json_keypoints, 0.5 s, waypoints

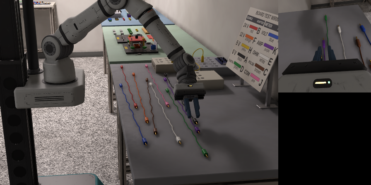R 571 -497 49, 0 -76 -65, -100 0 0, 20. Base. Camera 218 -1826 590, 11 94 -32, 99 -12 -1
{"arm": {"points": [570.8, -405.2, 126.2, 590.9, -496.7, 48.6, 550.7, -496.8, 48.7]}, "base": [0.0, 0.0, 0.000]}

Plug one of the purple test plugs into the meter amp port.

{"arm": {"points": [572.8, -430.6, 116.2, 592.9, -522.1, 38.6, 552.7, -522.2, 38.6]}, "base": [0.1, 0.0, -0.001]}
